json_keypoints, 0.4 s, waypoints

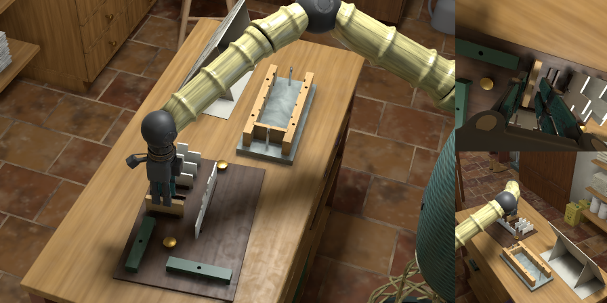R 827 135 85, 1 0 -100, 10 -100 0, 26. Camera 345 1178 1415, 20 -67 -72, -95 -31 2
{"arm": {"points": [826.1, 134.3, 205.0, 824.5, 157.8, 85.1, 829.0, 111.8, 84.9]}}

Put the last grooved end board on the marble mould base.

{"arm": {"points": [826.2, 133.9, 181.2, 824.6, 157.4, 61.3, 829.1, 111.3, 61.1]}}
